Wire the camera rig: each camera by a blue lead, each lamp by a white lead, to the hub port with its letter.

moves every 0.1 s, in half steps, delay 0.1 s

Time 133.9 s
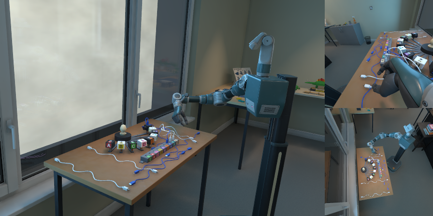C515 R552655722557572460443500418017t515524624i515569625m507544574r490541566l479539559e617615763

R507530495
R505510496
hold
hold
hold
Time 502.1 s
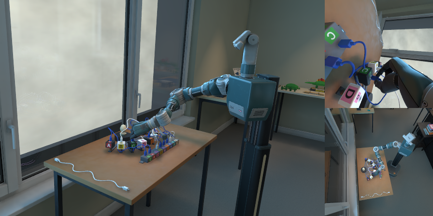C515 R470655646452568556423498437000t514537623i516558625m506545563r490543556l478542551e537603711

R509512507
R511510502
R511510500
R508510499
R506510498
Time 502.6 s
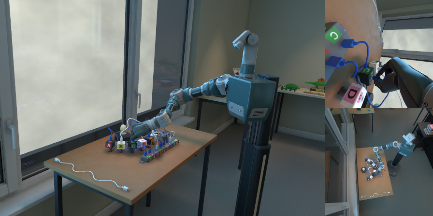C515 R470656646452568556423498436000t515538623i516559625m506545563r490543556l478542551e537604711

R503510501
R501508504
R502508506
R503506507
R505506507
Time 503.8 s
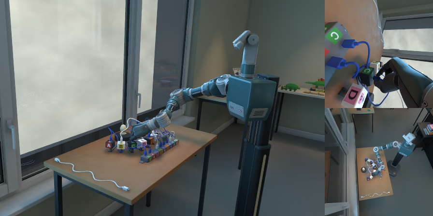C515 R470657646453568556423499437001t515537624i516560626m506545563r490543556l478542551e537604711

R500498500t500498500i500501500
R502496499497500499500t500498500i499502500
R502490499488500492500t500492500i499506500m500498503r500499504l501498502
R499486503479500484500t500493500m500499503l500499503
R497484503475500479500i500502500m500499507r500498507l501498505
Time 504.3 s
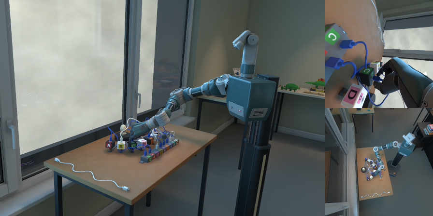C515 R470656646456573553423499437008t515531624i515565626m506544564r490542558l478541552e538603712

R497486503475500479500l500499503
R497488503475500479500r500501503
R497488503475500478500m500500502r500500502l500500502
R495486504473500478500m500500502r500500502l500500503
R495486504473500480500m500500502l500500502
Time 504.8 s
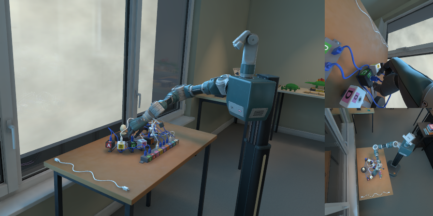C515 R469654646472590534422500437012t515528624i515566626m507543570r490541564l478540557e539598717

R498486505475500479500m500500502r500499501l500500502
R499488503475500479500m500500502r500499501l501500501
R498492501484500487500m500500502
R500496500494500496500l501499501
hold
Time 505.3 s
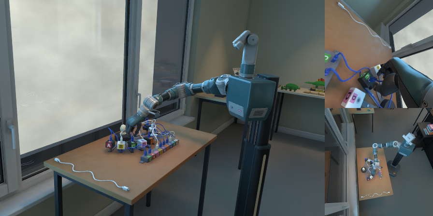C515 R468651647487598516422500437012t515528624i515566626m507543573r490540566l479540559e541594721

hold
hold
hold
R504500499
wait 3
R504496500t500503501i501494500e500490504
R507494502
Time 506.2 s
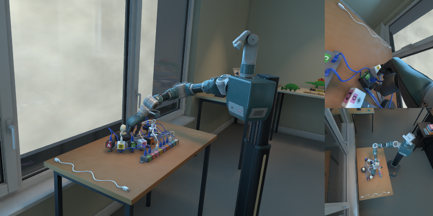C515 R468651646487598516422500437012t515528624i515566626m507543574r490540566l479539560e541594721

Rt500504501i500494500
Rt500505500i500494500
Rt500506500
R502500499t500503499
R502502499t501512496i502488496m500500499r500500499l500500499
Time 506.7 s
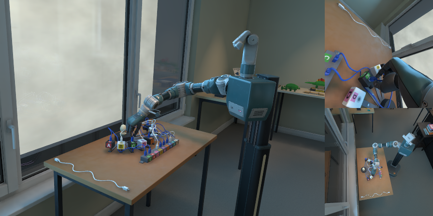C515 R469651647487598516422500437001t515535625i516557626m507543574r490540566l479539560e541593722

R502504499t499503500i500499500m500500501r500501500l500501500
R504504499t500501500i501497499
R504506500t501509497i502488496m500500499r500500499l500500499
R503508501t502517493i504480492m500500497r500500497l500500497
R503510501t501513495i502484494
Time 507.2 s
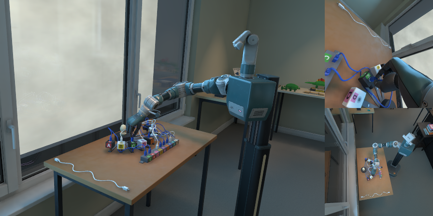C515 R469651647487598516423500437000t515537624i517556626m507543573r490540565l479539559e541593722

R504512500t500510497i499487496m500500497r500500497l501501497
R505514502t502510497i496489496m500500497r500500497
R503514503i501489496m500500497l501501498
R504516505t505508498i501491497m500500497r500500497l500500498
R504518505t505506499i501494498m500500497l500500498
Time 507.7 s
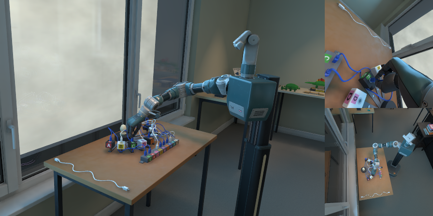C515 R469652646486598516423499437000t511537624i517553626m507543569r490540561l479540555e541594721

R504518505t505504499i501495498m500500497r500501498l500500498
R503518507i500496499m500501499l500500499
R503518507t503504499i500498499m500501501r499501501l500500501
R505516509t503503500m500500503r499500502l500500502
Rr500500503l500499503
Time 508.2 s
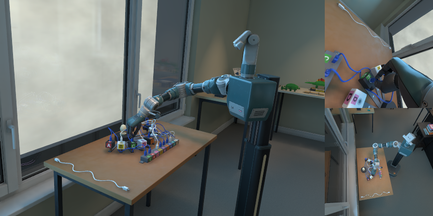C515 R468652646486598515423499437000t513536624i517553625m507544567r490541559l479540554e541594721

R507516508m500499503
R508516505t502504499
R507516502t502503499r500500501
R504516500i500498500
R501516502l501500501
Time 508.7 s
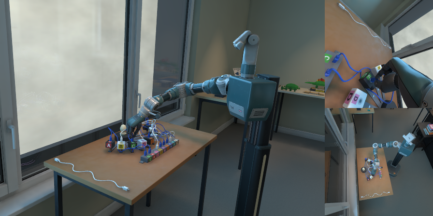C515 R469652646486598515423499437000t513536624i517553625m507543570r490541562l478539556e541594721

R500516504t502505499i500497499
R503516507t502505499
R504516509t502504499i500499500
R505516509
Rt502504499i500498500
hold
Ri500499500
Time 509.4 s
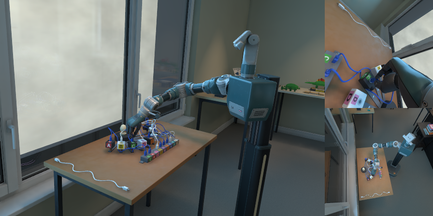C515 R468652646486598515423499437000t513535624i516552625m507543570r490541563l479539557e541594721

Rt502503500
Rm500500501r500500501
R505516507
R505510502t502500499i500503500m500500502r500499501l500500501
R504504499t502494500i499511500m500500503r500500502l500500502
R502502499t502490500i499515500
R504498499t501490500i498515500r500500502l500500502
Ri499508500
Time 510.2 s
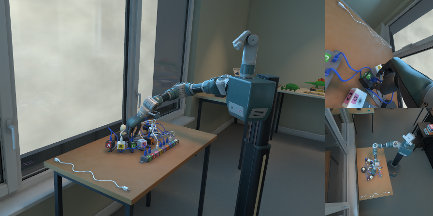C515 R468653646487598516422500437010t515529625i516564625m507543574r490541565l479539559e541594721

R505488496t500498500
R506470493
R510446492497500499500
R522424490493496494500
R536414487488494490500
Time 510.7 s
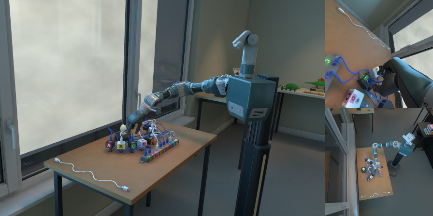C515 R470645645488598515423500437016t515525625i515569625m507543574r490541566l479539560e540592722

R545420483484492487500
R544434481484492487500
R527462486490494491500
R511486494496498495500
hold
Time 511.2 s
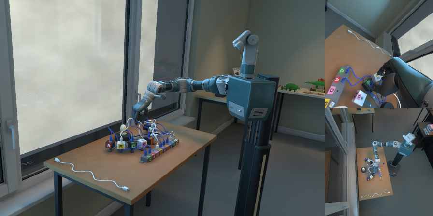C515 R479629641496600504427500432016t515525625i515569625m507543574r490541566l479539560e542587725

hold
B501501499
B503505495
B508513488
B515523479
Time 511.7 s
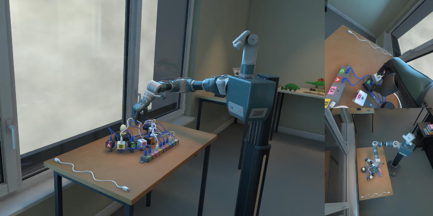C515 R478629642497600503426500433016t515525625i515569625m507543574r490541566l479539560e542587725

B522533470
B527541462
B531547456
B535551451
B538554448
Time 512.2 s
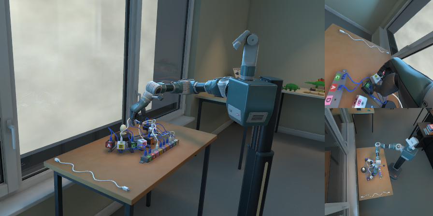C515 R475629637498600504418500443016t515525625i515569625m507543574r490541566l479539560e548587714

B539556446
B539556446
B538554448
B535551451
B531546456
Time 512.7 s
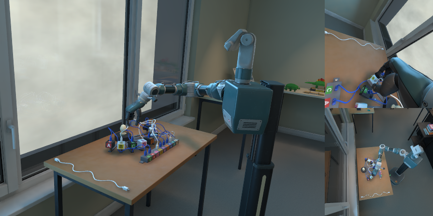C515 R468629634498600504408500460016t515525625i515569625m507543574r490541566l479539560e555587695

B527540461
B522532469
B516524477
B509515486
hold
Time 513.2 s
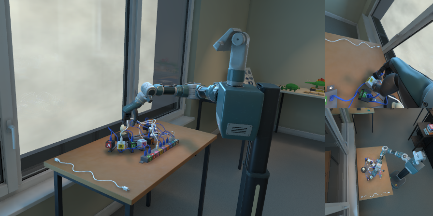C515 R464629632499600505404500471016t515525625i515569625m507543574r490541566l479539560e558586681

hold
hold
hold
hold
hold
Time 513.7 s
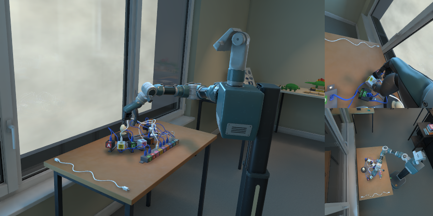C515 R465629633499600504404500472016t515525625i515569625m507543574r490541566l479539560e559587680

hold
hold
R502498495
R501500485493494498500
R498502467485486495500
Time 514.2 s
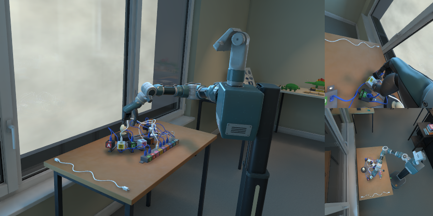C515 R464629632499600504404500471016t515525625i515569625m507543574r490541566l479539560e558587680

R496502437478478491500
R493498407475474490500
R491496379472470487500
R491494367470468483500
R489496361470468481500
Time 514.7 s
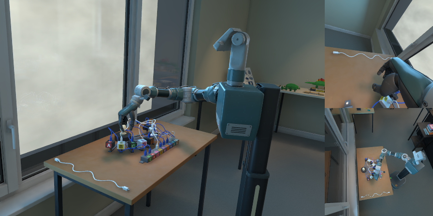C515 R463629609510598483413501450016t515525625i515569625m507543574r490541566l479539560e549591675

R489500361471470481500e420528434
R488502359473470480500
R485506363473470478500
R481522364474468476500
R478546372476468475500
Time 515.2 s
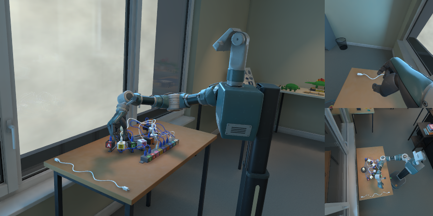C515 R460630573536587466431501428016t515525625i515569625m507543574r490541566l479539560e528600655

R483578391480472475500
R490606416483476478500
R502612448488482485500
R510606471492488490500
R512584487498494494500
